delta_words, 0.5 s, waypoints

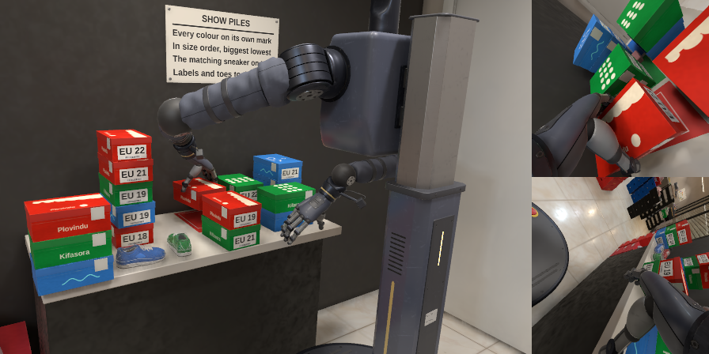R 139 483 1255, -20 91 35, -76 9 -65, 96, tips 15 -25 115, 21 119 116, 4 120 117, -13 120 113, -27 112 96. L -218 391 1432, -21 97 15, -75 -6 -65, 96, tips 16 14 121, 21 -110 121, 4 -107 125, -12 -107 122, -28 -101 104. Base. Camera 508, 1 23 97, 100 -4 0

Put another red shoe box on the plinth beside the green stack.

R right 0 tipaway 0 close 1t500500500i500500500m500501500r500500500l499501498 L right 7 down 50 away 3 cw 6 tipleft 1 close 3t497492501i500505502m500510501r501507502l499498498
